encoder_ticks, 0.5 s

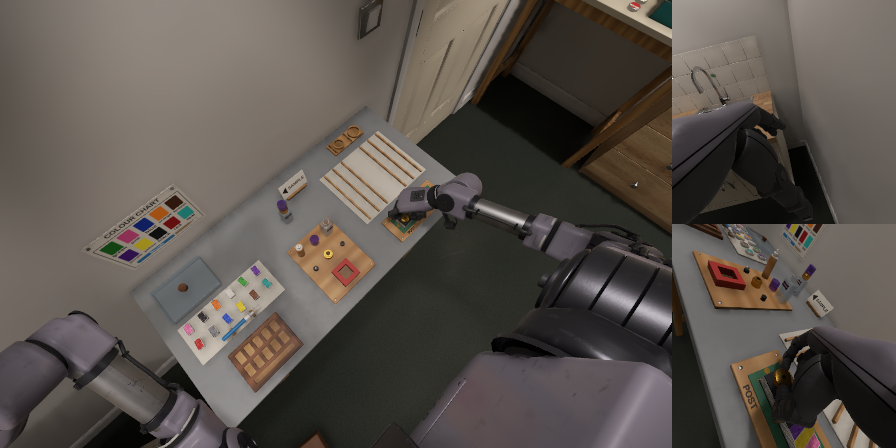R joints -28 44 98 69 -38 -45, 301 -438 30, -1 0 -100, 83 55 0, 10, tips 15 29 108, 22 63 109, 5 44 72, -11 40 64, -27 38 58. L joints 20 -1 105 -47 -100 85, 509 394 335, 40 14 -91, 12 -99 -10, 96, tips 15 12 123, 26 -105 124, 5 -106 125, -16 -106 122, -40 -102 103. Torso joints 730. Base. Camera 200 -40 887, 26 -26 -93, -71 -71 0
1728,2548,3165,2829,1620,1538,10,15,29,108,22,63,109,5,44,72,-11,40,64,-27,38,58,2274,2039,3239,1519,909,3020,96,15,12,123,26,-105,124,5,-106,125,-16,-106,122,-40,-102,103,730,0,0,2048

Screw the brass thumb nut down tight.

1685,2365,3190,2095,1662,2437,0,17,38,104,21,51,104,5,44,66,-11,40,59,-27,38,54,2274,2039,3239,1518,909,3020,96,15,12,123,26,-105,124,5,-106,125,-16,-106,122,-40,-102,103,730,0,0,2048
